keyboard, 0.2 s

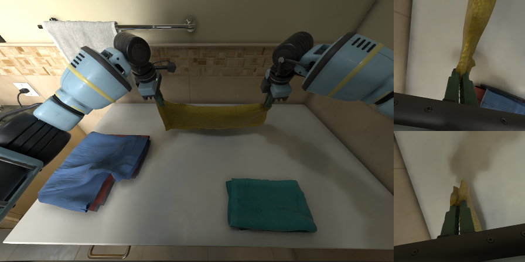R 285 301 449, 16 95 25, -1 26 -97, 4. L -143 298 455, 14 96 25, 0 26 -97, 4. Base. Head 0 46. Camera 1258, 0 72 70, 100 0 0

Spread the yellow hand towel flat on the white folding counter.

R> x4 L> x4
